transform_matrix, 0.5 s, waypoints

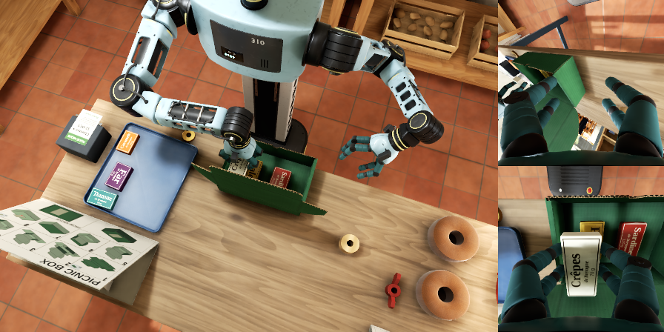R 348 63 982, -1 -1 -100, -3 100 -1, 45, tips 18 -30 131, 19 31 131, -19 31 131, -19 -30 131. L 247 377 970, 35 -57 -74, 25 82 -51, 67, tips 19 42 131, 19 -42 131, -19 -42 131, -19 42 131. Base. Camera 692 250 1960, -31 -15 -94, -35 94 -3
right matrix: -1.000 -0.028 -0.012 0.348 -0.027 1.000 -0.013 0.063 0.012 -0.012 -1.000 0.982; gripper: 0.045; thumb: 0.018 -0.030 0.131; index: 0.019 0.031 0.131; middle: -0.019 0.031 0.131; ring: -0.019 -0.030 0.131
left matrix: -0.902 0.247 0.354 0.247 0.002 0.822 -0.569 0.377 -0.432 -0.513 -0.742 0.970; gripper: 0.067; thumb: 0.019 0.042 0.131; index: 0.019 -0.042 0.131; middle: -0.019 -0.042 0.131; ring: -0.019 0.042 0.131
base: 0.000 0.000 0.000

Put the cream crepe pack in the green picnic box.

right matrix: -1.000 -0.016 -0.004 0.337 -0.016 1.000 0.002 0.181 0.004 0.002 -1.000 0.949; gripper: 0.030; thumb: 0.018 -0.020 0.129; index: 0.019 0.015 0.127; middle: -0.019 0.015 0.127; ring: -0.019 -0.015 0.127
left matrix: -0.901 0.248 0.355 0.247 0.002 0.822 -0.570 0.377 -0.433 -0.513 -0.741 0.970; gripper: 0.068; middle: -0.019 -0.043 0.131; ring: -0.019 0.041 0.131
